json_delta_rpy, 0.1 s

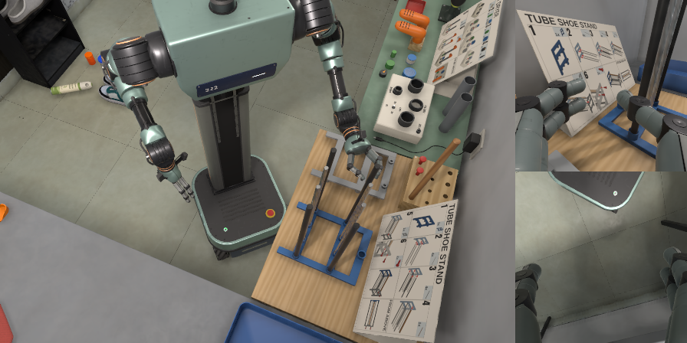R 133 -262 58, 0 1 -100, 87 49 1, 126, tips 0 -75 146, 12 74 147, -12 74 147. L 386 356 168, 99 -13 -1, -13 -99 0, 33, tips 0 26 145, 12 -24 147, -12 -24 147. Base. Camera 832 -210 1334, -44 17 -88, 36 93 0

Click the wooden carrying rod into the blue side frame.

{"left": {"position": {"x": 6.2, "y": 22.7, "z": -0.3}, "rotation": {"roll": 0.0, "pitch": 0.1, "yaw": 0.8}}}
